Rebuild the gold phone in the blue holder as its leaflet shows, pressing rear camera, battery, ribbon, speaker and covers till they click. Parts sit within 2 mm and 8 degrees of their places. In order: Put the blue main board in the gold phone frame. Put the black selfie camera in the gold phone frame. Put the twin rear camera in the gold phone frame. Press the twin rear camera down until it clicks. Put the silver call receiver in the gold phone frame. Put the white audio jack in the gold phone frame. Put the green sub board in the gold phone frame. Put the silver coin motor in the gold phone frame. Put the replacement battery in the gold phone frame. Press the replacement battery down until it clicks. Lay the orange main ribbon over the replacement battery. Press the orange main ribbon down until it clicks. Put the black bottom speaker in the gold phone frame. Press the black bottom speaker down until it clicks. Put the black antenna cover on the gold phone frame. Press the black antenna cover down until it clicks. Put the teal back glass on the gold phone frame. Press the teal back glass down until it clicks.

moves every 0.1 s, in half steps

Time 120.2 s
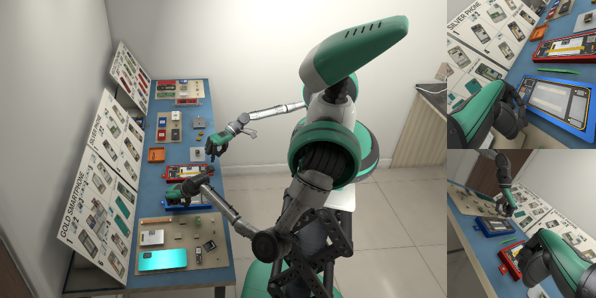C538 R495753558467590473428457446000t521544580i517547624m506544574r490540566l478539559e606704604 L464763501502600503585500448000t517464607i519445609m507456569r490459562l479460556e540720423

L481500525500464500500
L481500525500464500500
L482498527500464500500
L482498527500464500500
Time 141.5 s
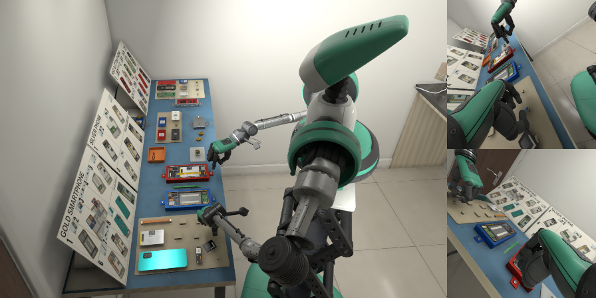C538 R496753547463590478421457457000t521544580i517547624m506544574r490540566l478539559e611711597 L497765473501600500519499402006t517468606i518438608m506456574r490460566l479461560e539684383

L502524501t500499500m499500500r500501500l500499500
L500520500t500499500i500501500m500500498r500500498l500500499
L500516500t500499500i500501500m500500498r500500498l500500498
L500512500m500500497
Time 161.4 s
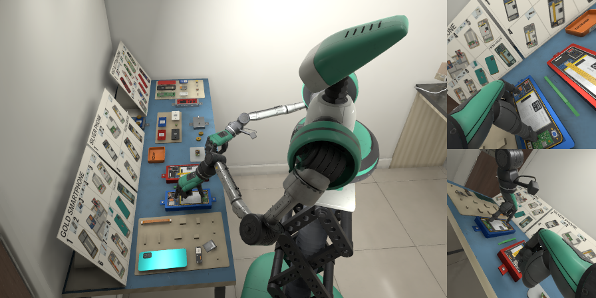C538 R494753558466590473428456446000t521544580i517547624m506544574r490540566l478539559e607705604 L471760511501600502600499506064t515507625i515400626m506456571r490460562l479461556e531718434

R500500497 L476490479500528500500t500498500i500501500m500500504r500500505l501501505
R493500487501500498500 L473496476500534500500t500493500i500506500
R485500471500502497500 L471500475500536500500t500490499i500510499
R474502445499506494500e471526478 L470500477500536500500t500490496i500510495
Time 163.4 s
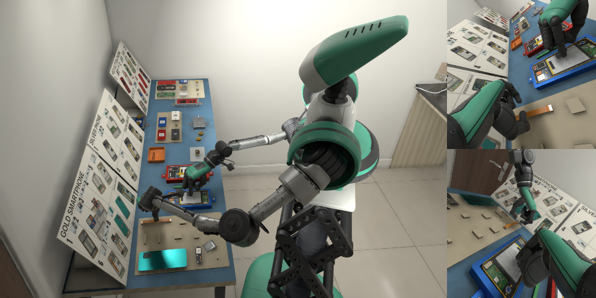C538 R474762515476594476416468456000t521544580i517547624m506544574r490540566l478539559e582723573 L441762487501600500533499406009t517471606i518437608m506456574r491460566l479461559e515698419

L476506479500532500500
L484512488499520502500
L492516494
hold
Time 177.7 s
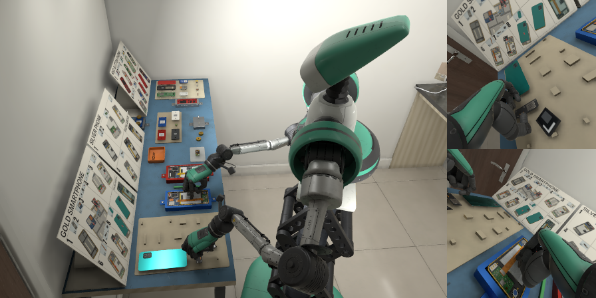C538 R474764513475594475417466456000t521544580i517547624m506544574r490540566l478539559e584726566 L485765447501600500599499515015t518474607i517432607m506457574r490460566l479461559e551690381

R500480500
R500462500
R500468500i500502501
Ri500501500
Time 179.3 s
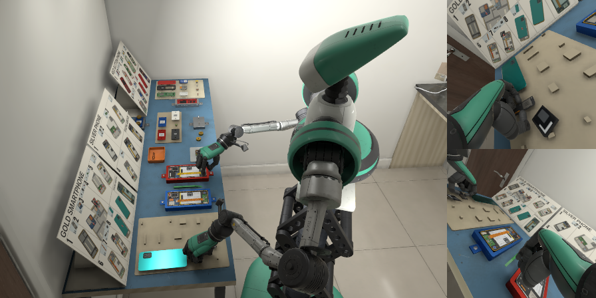C538 R487755541470592474423460450000t521544580i517548624m506544574r490540566l478539559e599717589 L485770447501600500599499516008t518469606i518437608m506457574r490460565l478461559e552693382

R536492581501494506500 Lt500500501i500502500
R531492572501494506500 Lt500500499i500502499m500500499r500500499l501500499
R524496554501494506500 Lt500499498i500502498m500500497r500500497l501500497
R515498537 Lt501497498i501504498
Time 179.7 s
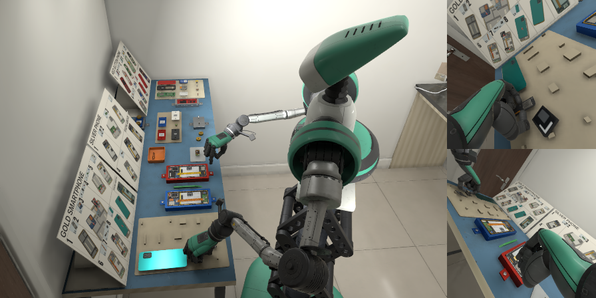C538 R493754555467590473427457447000t521544580i517548624m506544574r490540566l478539559e607710598 L485770447501600500599499516007t517469607i518438608m506456574r490460565l479461559e552693382

R507498518 Lm500500497r500500497l500500497
Lt500497499m500500497r500500497l500500498
R500500500 Lm500500497l500500498
Lm500500497r500499498l500499498
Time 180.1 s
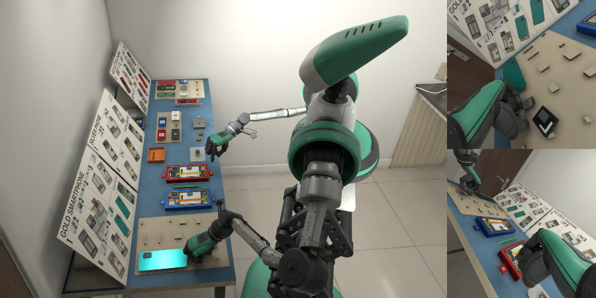C538 R495753558466590473428457446000t521544580i517548624m506544574r490540566l478539559e608709599 L485770447501600500599499516006t518468606i518439607m507456569r490460561l479461556e552693382

Lm500500497
hold
L500498500i500503499r499499499l500499499
L500486500
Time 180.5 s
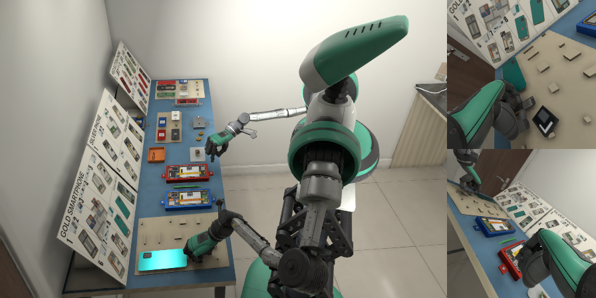C538 R495753558467590473428457446000t521544580i517548624m506544574r490540566l478539559e608709599 L485770447501600500599499516006t518468606i518439608m507456566r490459560l478459554e552693382

L500474507
L500470536
L502474567
L505484589499502502500
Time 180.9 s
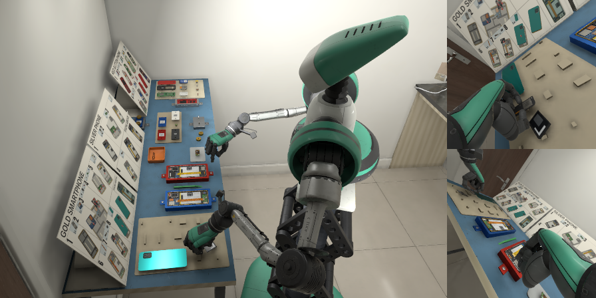C538 R495753558467590473428457446000t521544580i517548624m506544574r490540566l478539559e608709599 L485765454501600500599499516005t518468606i518439608m507456566r490459559l478459554e550697385

L503494598
L504498599
L504498599500502500500e476558580
L504498599e472548582
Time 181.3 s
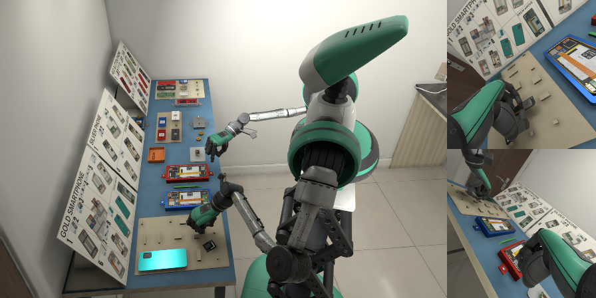C538 R495753558467590473428457446000t521544580i517548624m506544574r490540566l478539559e608709599 L486764475500600499599500515005t518468606i518439608m507456566r490459559l478459554e547712402

L504500599500502500500e477542586
L504500599e480536588
L504500599e480528588
L504500596500502500500
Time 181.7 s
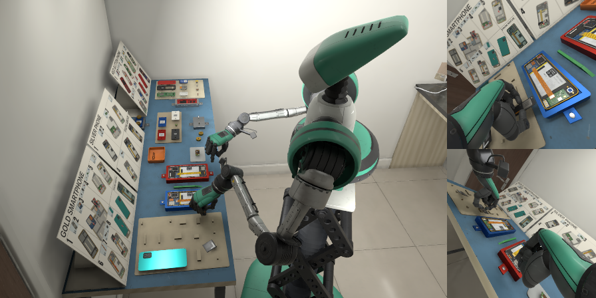C538 R495753558467590473428457446000t521544580i517548624m506544574r490540566l478539559e608709599 L487764497500600499599500514006t518468606i518439608m507456566r490459559l478459554e542720421

L505500589
L504500571
L503504548
L501508526
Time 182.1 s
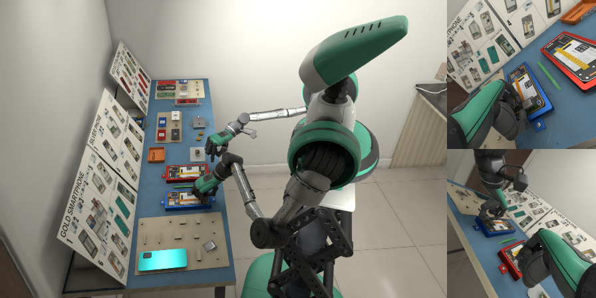C538 R495753558467590473428457446000t521544580i517548624m506544574r490540566l478539559e608709599 L487764512500600499599500513006t518468606i518439608m507456566r490459559l478459554e540723436

L500510510
L500506503
hold
hold
hold
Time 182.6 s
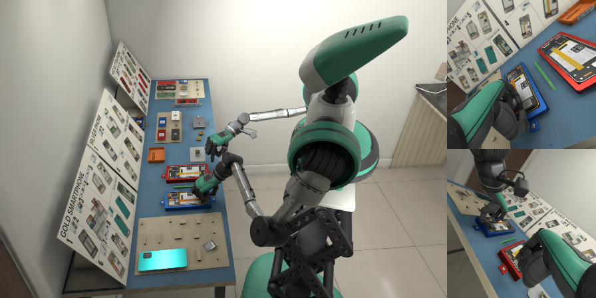C538 R495753558467590473428457446000t521544580i517548624m506544574r490540566l478539559e608709599 L487766514500600499599500513006t518468606i518439608m507456566r490459559l478459554e540723437

hold
L501502498
L501506498499502502500
L500508500
hold
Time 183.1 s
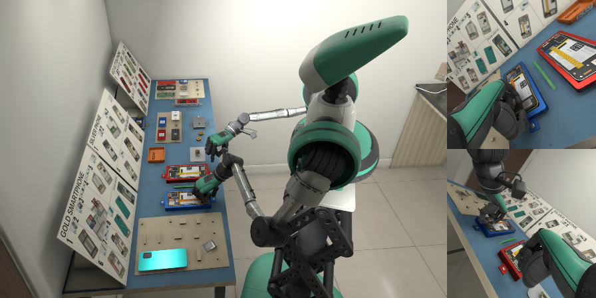C538 R495753558467590473428457446000t521544580i517548624m506544574r490540566l478539559e608709599 L487767514500600499599501512006t518468606i518439608m507456566r490459559l478459554e540723437

L502502501
hold
hold
hold
R494500478491492498500
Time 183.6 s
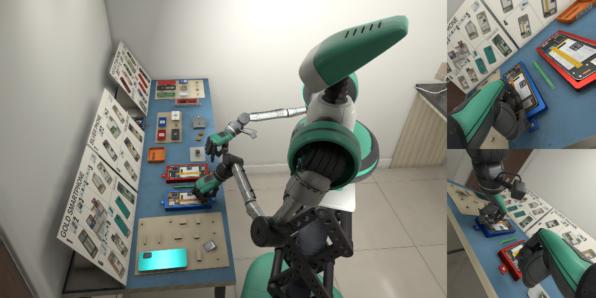C538 R495753558467590472428457446000t521544580i517548624m506544574r490540566l478539559e608709599 L488767514500600499599500512006t518468606i518439608m507456566r490459559l478459554e540723437

R488502453481486495500
R482504441476482492500
R482504438475480491500
R482504435473480492500
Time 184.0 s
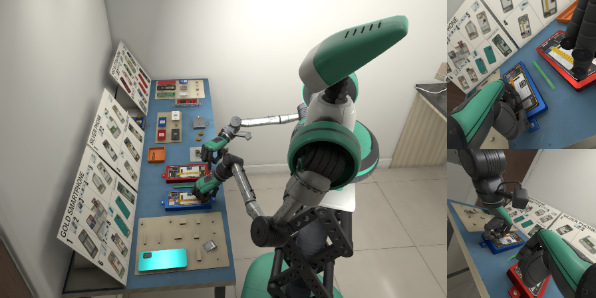C538 R491754544477585452433451444000t521544580i517548624m506544574r490540566l478539559e600715593 L488767514500600499599500512006t518468606i518439608m507456566r490459559l478459554e540723437

R484506435473480492500
R485512438475482491500
R485518438476482492500
R488528443485488496500
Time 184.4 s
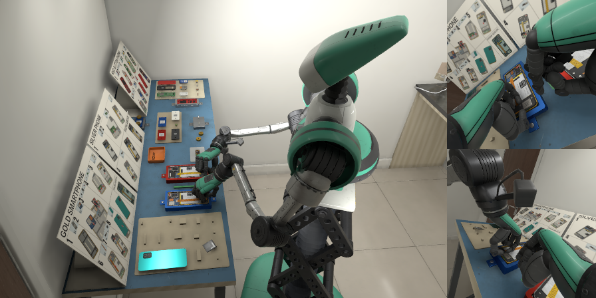C538 R488757530490575435438444445000t521544580i517548624m506544574r490540566l478539559e588720584 L488767514500600499599501512006t518468606i518439608m507456566r490459559l478459554e540723437

R494536452494496498500
R499534469
R501526483500500500500
R502516491
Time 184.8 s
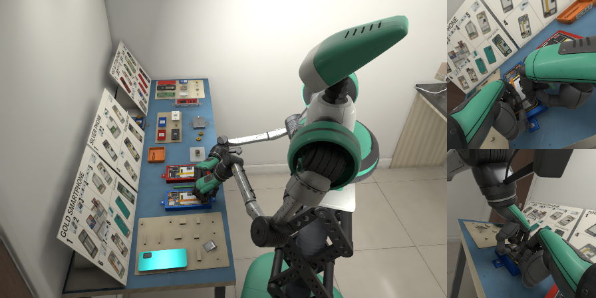C538 R488763524491574434438444446000t521544580i517548624m506544574r490540566l478539559e585722578 L488767514500600499599500512006t517468606i518439608m507456566r490459559l478459554e540723437

R499508494i499503501
R500506497
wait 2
Lt501499500
Li500501500
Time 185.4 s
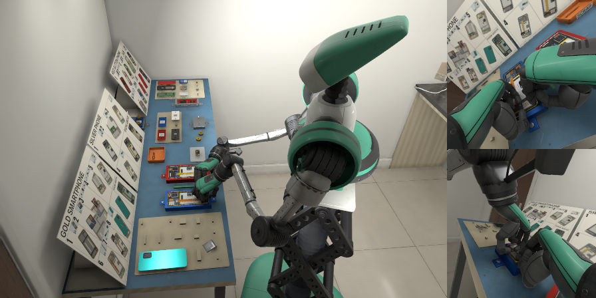C538 R488764523490574434438443446000t521544580i517548624m506544574r490540566l478539559e585722578 L488767514500600499599500512005t517468606i518438608m507456566r490459559l478459554e540723437

Ri499503501 Lt500501500i500499500
Lt500502500i500498500
Lt500503500i500497500
Lt500504500i500497500
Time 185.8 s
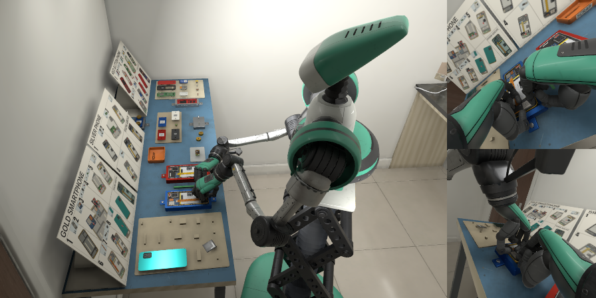C538 R488764524490574434438443446000t521544580i517548624m506544574r490540566l478539559e585722578 L488767514500600499599500512008t517469606i518437608m507456566r490459559l478459554e540723437

Lt500504500i499495500m500500502r500500502l500501501
Ri500502500 Lm500500505r500500503l501502503
Ri500501500 Lt500502500i500498499m500500506r500500503l501501504
Lm500500505r500500503l501501504
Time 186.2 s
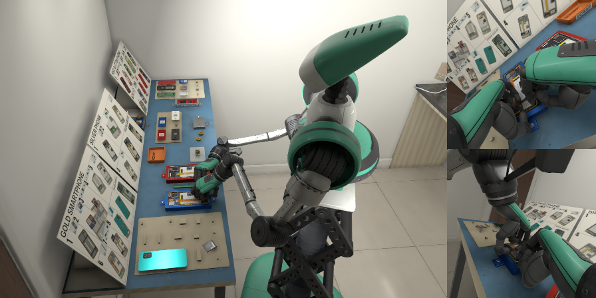C538 R488764524490574434438443446000t521544580i517549624m506544574r490540566l478539559e585722578 L488767514500600499599500512014t517473606i517432608m507456571r490459562l479460556e540723437

Ri501495498 L500498497m500500503l500500502
Ri500499500 L502486491r500500502l500500502
Ri501492497 L502474481500504500500t499503500i499497500m500500501l500500501
Ri501492497 L502478464503516500500t499509501i499492500r500500501
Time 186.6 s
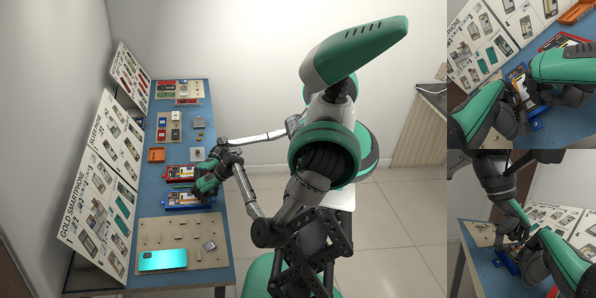C538 R488764523490574434438443446000t521544580i517548624m506544574r490540566l478539559e585722577 L488765513500600499599500512014t517474606i518432607m507456573r490459564l478461559e540723435

Ri501495498 L503488450504528498500i499492500r500501501e498482418
R502498497503502500500i501494498 L502494441505532496500
R502492497506504499500i501494497 L503496440505534496500t500502500
R502488494512512497500i501494497 L505498441507536498500
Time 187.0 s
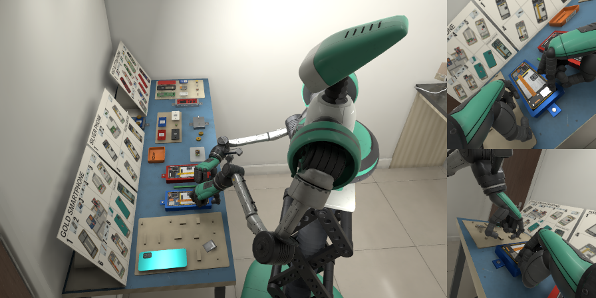C538 R488763523490575435437445445000t521544580i519540621m506544574r490540566l478539559e586722578 L489763501502600502599499488027t516482607i516424607m507456574r490460566l478461559e541718416

R503486492520520497500i500501501 L507498442507534498500
R504488488524522498500i498508504 L507498442505534496500
R504492485524522498500i498508504 L505498441505536496500
R503494482524524498500 L502498441507536498500
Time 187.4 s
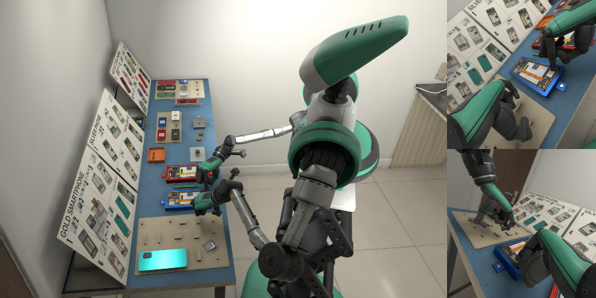C538 R488762521484584449429454447000t521544580i518544623m506544574r490540566l478539559e591720583 L490762490504600505594498466027t517482607i516424607m507456574r490460566l478461559e542706397

R505494481522524497500i500503501 L502500441507534498500
R505496481521522499500 L504498442505534496500
R503498482523522500500 L505498441505534496500
R501502488518518499500 L505500441506534495500
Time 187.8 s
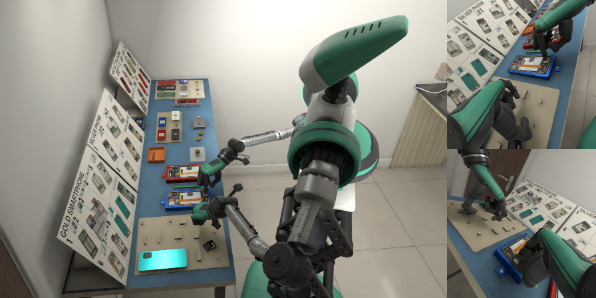C538 R489761518477592469419464454000t521544580i518548625m506544574r490540566l478539559e595723579 L491762476508599508580498439027t517482607i516424607m507456574r490460566l478461559e542690384

R500504493511512499500 L505500441506534495500
R500504497506506499500 L502500441505534496500
L501502443505534496500
L501504446505530496500
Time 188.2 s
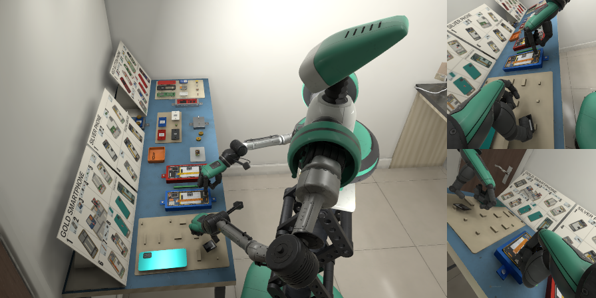C538 R489762517476594475416467456000t521544580i518548625m506544574r490540566l478539559e597725575 L492762463513599509561499421027t516482607i516424607m507456574r490460566l478461559e542675378

L502506451504526498500
L502512468504516498500
L501514488
R500500500 L501510498
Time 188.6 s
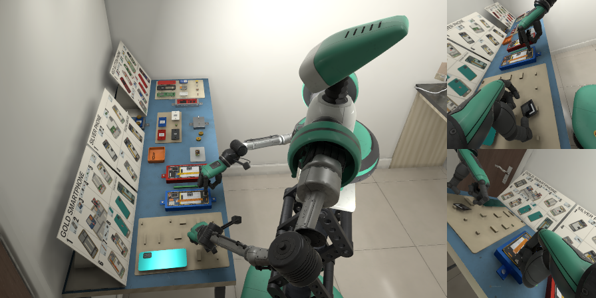C538 R489762517476594475416467456000t521544580i518548625m506544574r490540566l478539559e597725575 L493764456516598510551501414027t516482607i516424607m507456574r490460566l478461559e543673377

hold
hold
hold
hold
R500508500
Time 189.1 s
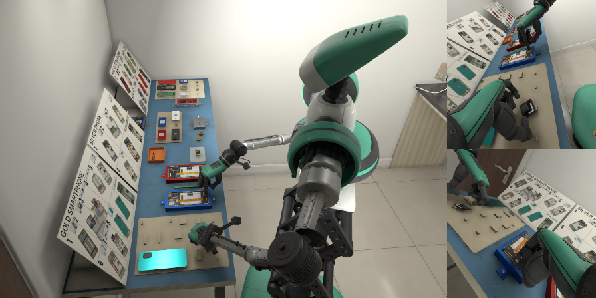C538 R489762517476594475416467456000t521544580i518548625m506544574r490540566l478539559e597725575 L493765456516598510551501414027t517482607i516424607m507456574r490460566l478461559e543673377

R500514500
R500516500
R502518501i500499500
R503524500i500499500
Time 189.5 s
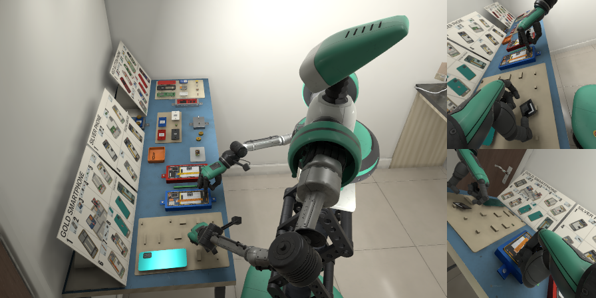C538 R489763517475594475416466457000t521544580i518547624m506544574r490540566l478539559e597725575 L493764456516598510551501414027t516482607i516424607m507456574r490460566l478461559e543673377

R502528501i499500500
R502530501i499501500
hold
hold
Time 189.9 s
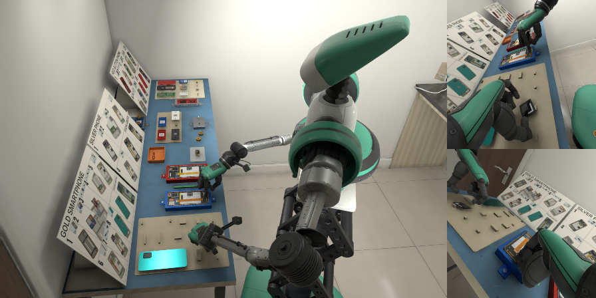C538 R489764517474593474417465457000t521544580i517546624m506544574r490540566l478539559e597725575 L493764456516598510551501414027t516482607i516424607m507456574r490460566l478461559e543673377

R503526502i499502501
R503514502
R503500502i499503501
R500480500
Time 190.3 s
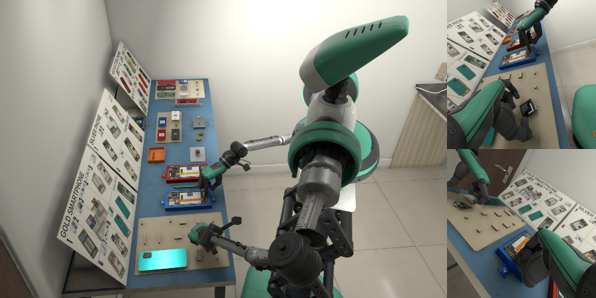C538 R489763517476594475416467456000t521544580i517548625m506544574r490540566l478539559e597725575 L493765456516598510551501414027t517482607i516424607m507456574r490460566l478461559e543673377

R500462500
R500468500i499500500
R502488501i500499500
hold
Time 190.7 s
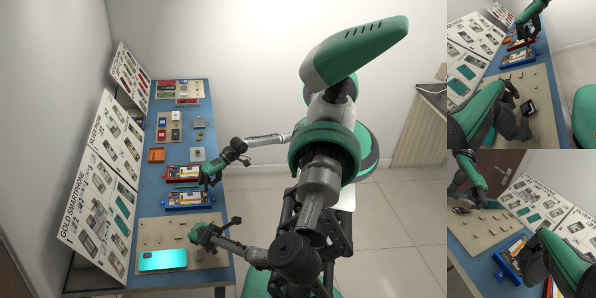C538 R489758517476594475416467456000t521544580i517548624m506544574r490540566l478539559e596725575 L493764456516598510551501414027t517482607i516424607m507456574r490460566l478461559e543673377

hold
hold
R508496526500500503500i500501500 L500512503t500498500i500501500
R516490555502500507500 L501524506501500496500t500496499i500503499m500500498r500500499l501500499
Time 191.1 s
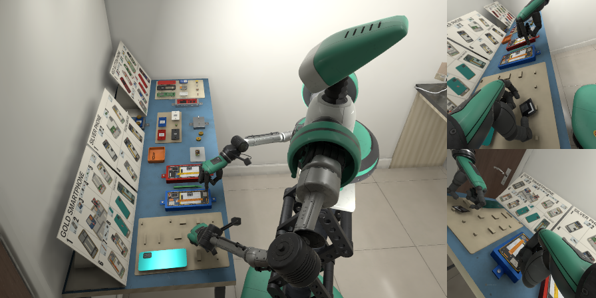C538 R490757521475594476417466456000t521544580i517547624m506544574r490540566l478539559e598724577 L493766456516598510551500414026t516482607i516424607m507456574r490460566l478461559e543674377

R520486579501502511500 L502526507t500499500i500501500m500500501r500500501l501500500
R521486587500502513500i500499500 L502524504t500497499i500503499m500500499r500500499l500500499
R521486587503502512500i500498499 L503518502500502500500t500499500i500501501m500500501r500500501l500500501
R520486579503502510500i500499500 L503512500i500502500r500500499
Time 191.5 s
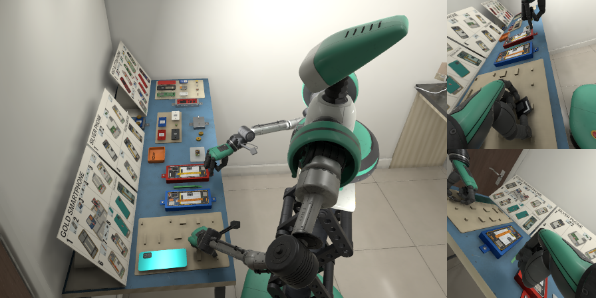C538 R494755537467592478419460457000t521544580i517547624m506544574r490540566l478539559e606716590 L493771457518598511551500414022t516479606i517427607m507456573r490460565l478461559e542678378

R517490561501500508500i500501500 L502506501500500500500t500501500i500500501r500500501
R510494540501500506500 Lt500501500
R504498521
hold
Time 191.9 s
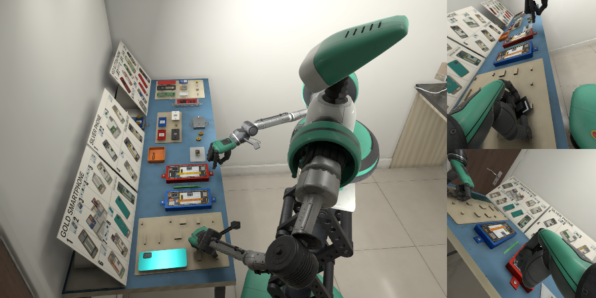C538 R496753547463590478421457457000t521544580i518545624m506544574r490540566l478539559e610710598 L493772457518598511551500414023t516479606i517427608m507456574r490460566l479461560e542679379

Ri500502501
Lt500498500i500503500
Lt501495500i501505500
Li501505500
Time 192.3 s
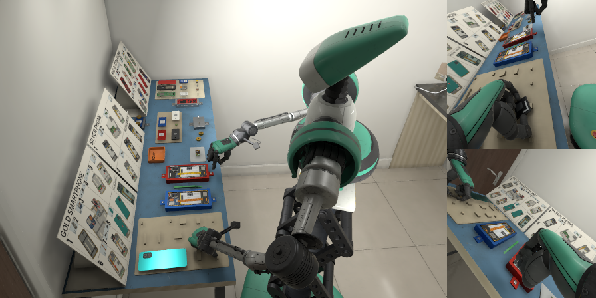C538 R496753547463590478420457457000t521544580i518547624m506544574r490540566l478539559e610710598 L493772457518598511551500414019t517478606i517430608m507456574r490460566l479461560e542679379

Lt500501500i500501499
L500500500t500498499i500503498m500500499r500500498l500500499
Lm500500497r500500497l501500497
hold
Lt500497500i500503500m500500497r500500497l501500497
Lm500500497r500500497l500500498
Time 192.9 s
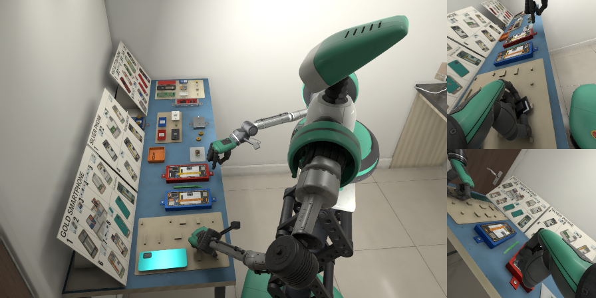C538 R496753547463590478420457457000t521544580i518547624m506544574r490540566l478539559e610710598 L493771457518598511551500414019t517477606i517430607m507456571r490460563l479461557e542679379

Lm500500497l500500498
Lm500500497r500499498l500499498
L500498500
L499486502
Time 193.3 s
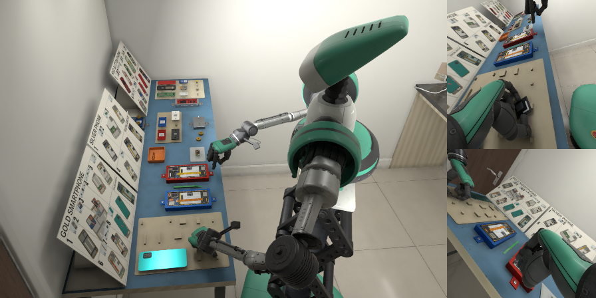C538 R496753547463590478420457457000t521544580i518547624m506544574r490540566l478539559e610710598 L493771457518598511551500414019t517477607i517430608m507456567r490460560l479460554e542678379

L494472508499504502500t500497499i500504499r500499499
L473470532497514508500
L449478557496524512500
L435488571495530514500e453558552
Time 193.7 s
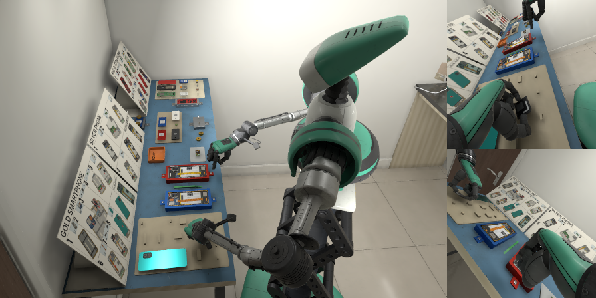C538 R496753547463590478420457457000t521544580i518547624m506544574r490540566l478539559e610710598 L489766462515599508545500410018t517477607i517431608m507456567r490459559l479460554e539682382

L432494576496532515500
L432498576495532516500
L437500572495530516500
L448502561496522512500
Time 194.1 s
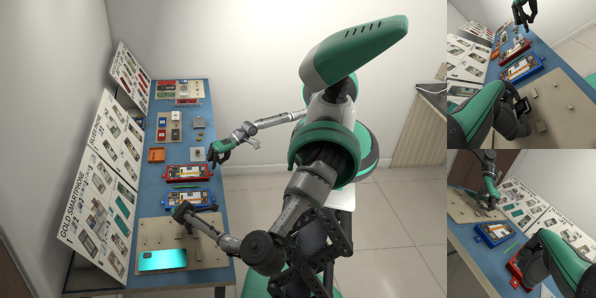C538 R496753547463590478420457457000t521544580i518547624m506544574r490540566l478539559e610709598 L472766479504600502519501402018t517477607i517431608m507456567r490459559l479460554e527694397

L463506542497514508500
L480512523
L494514508500502503500
L500510500
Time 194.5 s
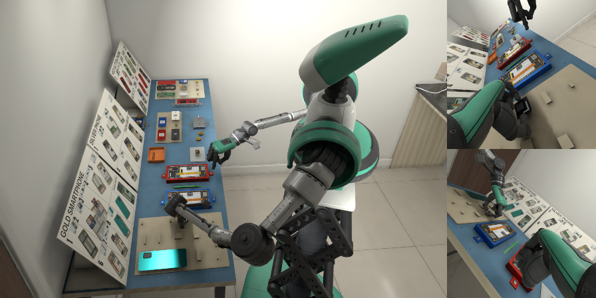C538 R496753547463590478420457457000t521544580i518547624m506544574r490540566l478539559e610709598 L467768485501600500513500401018t517477607i517431608m507456567r490459559l479460554e523697405

hold
hold
hold
hold
L498504499500500503500
